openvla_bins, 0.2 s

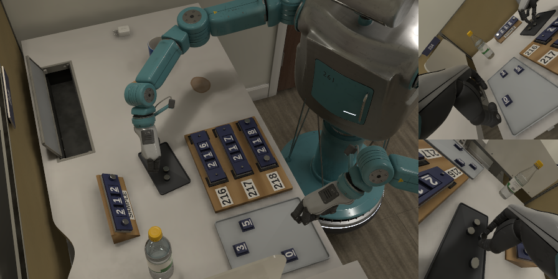R -159 76 1454, 0 62 79, 15 78 -61, 4, tips 15 32 125, 16 60 126, 7 43 73. L 253 192 1208, 0 62 79, 95 -25 20, 22, tips 16 -21 107, 16 -73 108, 7 -44 74. Base. Camera 1228, 0 -62 -79

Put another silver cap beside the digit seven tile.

143 107 117 128 120 118 0 129 132 127 128 125 127 128 128 127 128 128 128 128 128 128 59 128 128 128 128 128 128 128 128 128 128 128 128
